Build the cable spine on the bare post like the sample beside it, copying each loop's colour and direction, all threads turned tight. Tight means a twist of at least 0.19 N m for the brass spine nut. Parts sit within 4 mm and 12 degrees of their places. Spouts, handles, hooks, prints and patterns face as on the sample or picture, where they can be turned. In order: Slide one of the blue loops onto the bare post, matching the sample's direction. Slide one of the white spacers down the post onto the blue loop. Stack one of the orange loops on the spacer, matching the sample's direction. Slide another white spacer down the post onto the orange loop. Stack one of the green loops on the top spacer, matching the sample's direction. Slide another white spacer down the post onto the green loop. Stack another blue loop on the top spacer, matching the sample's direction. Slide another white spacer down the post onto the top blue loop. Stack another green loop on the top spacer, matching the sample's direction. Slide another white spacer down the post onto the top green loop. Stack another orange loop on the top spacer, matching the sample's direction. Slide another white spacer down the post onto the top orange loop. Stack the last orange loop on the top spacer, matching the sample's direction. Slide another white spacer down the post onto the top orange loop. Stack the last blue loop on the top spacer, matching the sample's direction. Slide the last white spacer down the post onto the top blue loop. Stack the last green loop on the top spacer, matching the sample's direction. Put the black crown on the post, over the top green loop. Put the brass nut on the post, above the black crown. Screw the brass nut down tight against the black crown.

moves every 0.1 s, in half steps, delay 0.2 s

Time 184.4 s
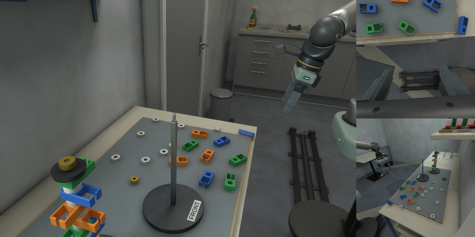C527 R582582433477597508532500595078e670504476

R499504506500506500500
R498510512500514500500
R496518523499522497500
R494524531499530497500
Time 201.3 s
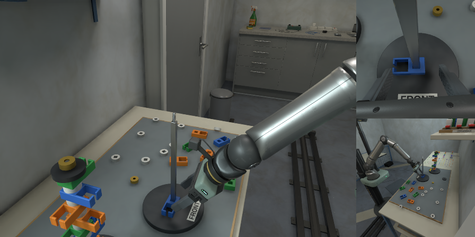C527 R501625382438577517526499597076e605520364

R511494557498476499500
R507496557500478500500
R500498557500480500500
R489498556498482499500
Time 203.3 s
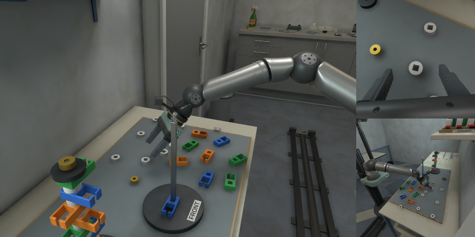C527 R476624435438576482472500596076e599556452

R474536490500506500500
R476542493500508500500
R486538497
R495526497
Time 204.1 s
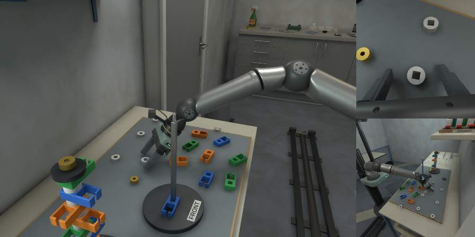C527 R470635433437577485477500597076e593561447

R500500500500500500460
R500500500500500500460
R500500500500500500460
R500500500500500500464
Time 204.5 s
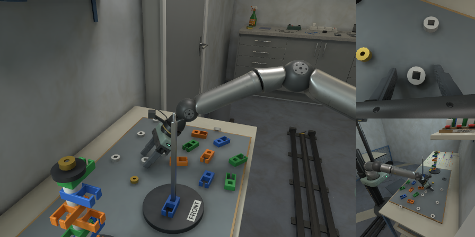C527 R470635433437577485477500597047e593561447

hold
hold
R500492500
R500476500
R503452495
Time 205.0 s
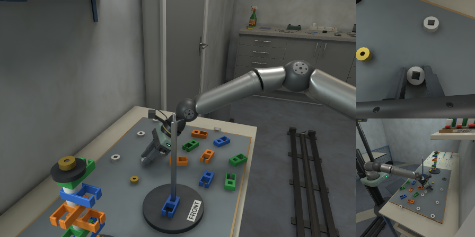C527 R470635433437577485477500597028e593561447

R508424486500502500500
R511406476500504500500
R515400469500506500500
R518400464500506500500e524430474
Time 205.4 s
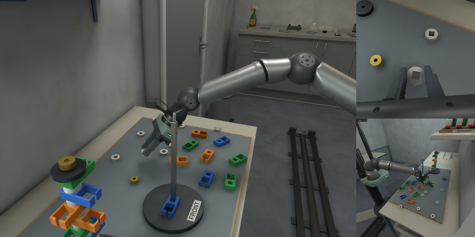C527 R471622431437576486478500598028e595555446

R519398462500506500500e525434473
R520400461501508498500e525438468
R520402456501508498500
R520404452500508500500
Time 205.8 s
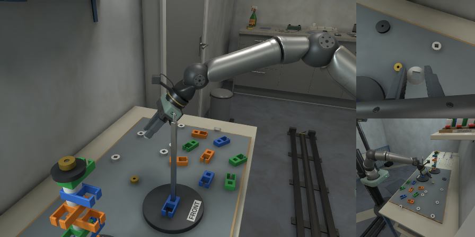C527 R475600423436576489483500599028e600539440

R524406449500508500500
R527412444500508500500
R528416438500510500500
R531422433500512500500
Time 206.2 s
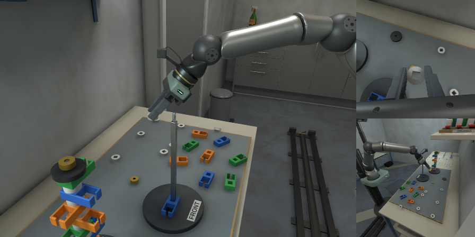C527 R481579412436577494490499599028e606526431

R535432426500514500500
R538446420500514500500
R540462417500514500500e528466447
R534480427500512500500e520474456
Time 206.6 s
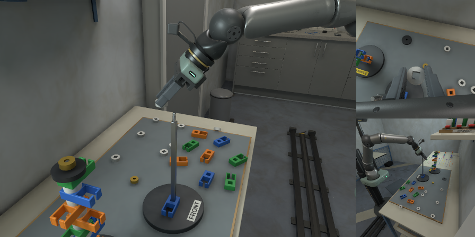C527 R488563397435576500499500600028e613514419

R525492448498510499500e514482467
R515500469e506490481
R507502488500502500500e501498494
Re498500499
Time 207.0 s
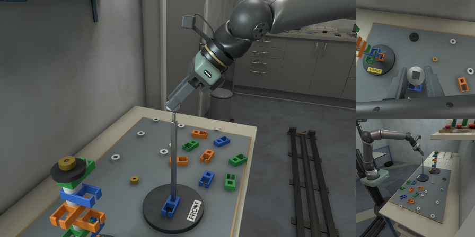C527 R495558383436577505508500600028e618508409

hold
hold
R497510501
R497520501
R499528502
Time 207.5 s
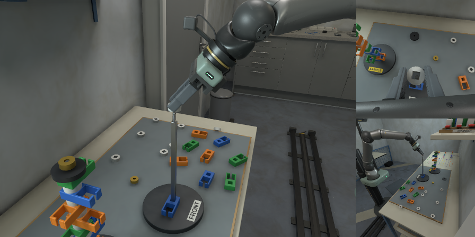C527 R495559382436576505508500600028e619508408

R500530500
R500524500
R500518500
R500514500
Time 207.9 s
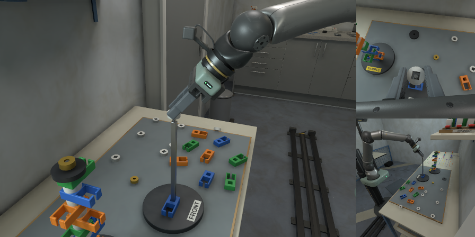C527 R495564382436576505508500600028e618508408

R500512500
hold
hold
hold
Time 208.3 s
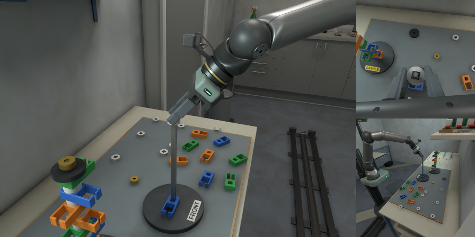C527 R495567382436576505508500600028e617508408

R500514500
R500532500
R500556500
R500574500
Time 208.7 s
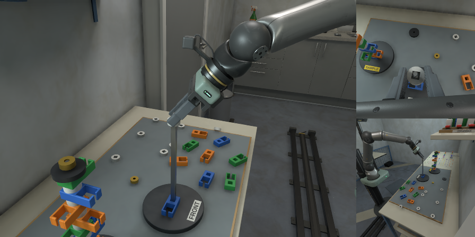C527 R495569382436576505508500600028e617508408

R498584499
R500588500
R500590500e471518498
R500590500e468522496
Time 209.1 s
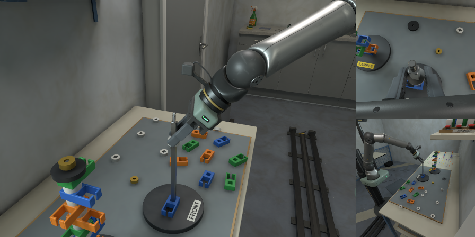C527 R495584382436576505508500600028e614510407

R500588500e468520487
R500588500e468522480
R500588500e466522474
R500584500e465524469
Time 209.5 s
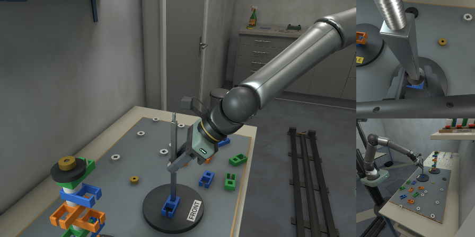C527 R495603382436576505508500600028e607514405

R501574498e470522472
R500556500e477518476
R502536501e484512484
R502518501e493506492
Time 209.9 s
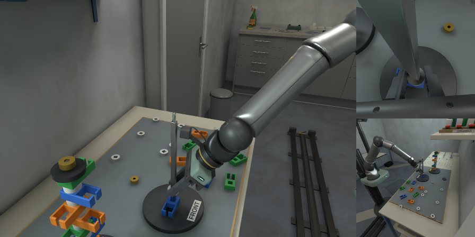C527 R495622382436576505508500600028e600520399

R502508501e497504496
Re498502499
hold
hold
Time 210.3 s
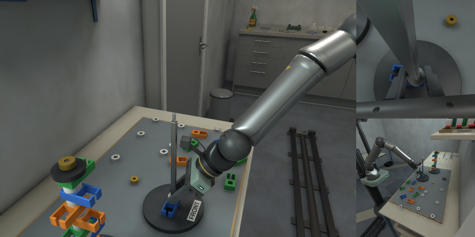C527 R495627382436576505508500600028e598522397

R500500500500500500520
hold
hold
hold
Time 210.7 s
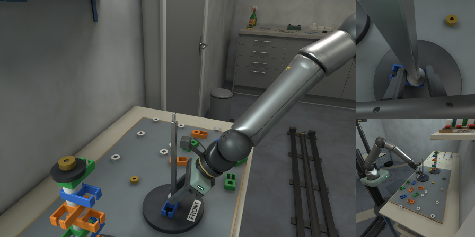C527 R495627382436576505508500600047e598522397

R500498500
R510486499
R525474500
R545466514500498500500
R561468534499498502500
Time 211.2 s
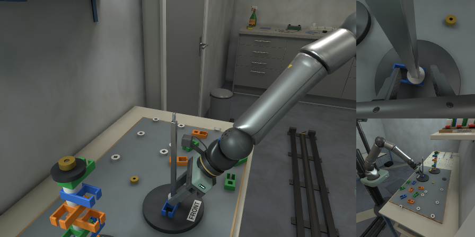C527 R497625382436576505508500600048e599521397

R570480555501496503500e556462539
R569494569501496503500e552476575
R556500584500496504500e545490592
R539502593501494507500e541502599
